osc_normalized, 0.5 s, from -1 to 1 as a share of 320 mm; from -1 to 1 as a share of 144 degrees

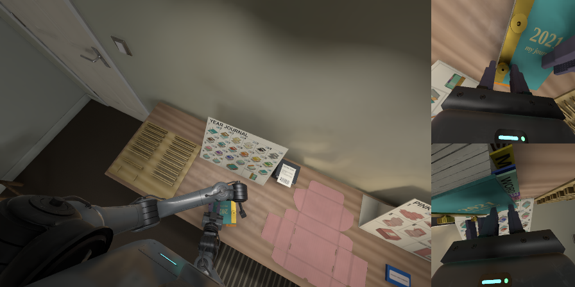R 225 35 79, 78 25 -58, -30 95 0, 24. L 306 -30 87, 0 0 -100, -55 83 0, 33. Base. Head 29 68. Camera 210 27 983, 33 18 -93, 48 -88 0

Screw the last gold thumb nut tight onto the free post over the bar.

[0.000, 0.000, 0.000, 0.000, 0.000, 0.000, 0.50, 0.000, 0.000, 0.000, 0.000, 0.000, 0.000, 0.51, 0.000, 0.000, 0.000, 0.000, 0.000]
